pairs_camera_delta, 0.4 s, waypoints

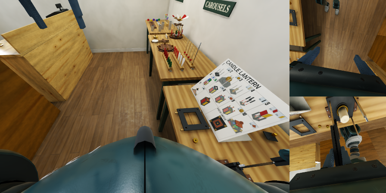R 435 148 242, -70 51 50, 7 75 -66, 22. L -250 -218 288, 0 66 75, -100 0 0, 110. Base. Head 0 49. Camera 564, 0 -66 -75

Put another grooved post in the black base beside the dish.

R: position x=-1 y=+74 z=+85 rotation rx=-0.1 ry=-0.2 rz=+0.1 grip=-20 | L: position x=+0 y=+0 z=+0 | base forward=+0 left=+0 turn_left=+0.0
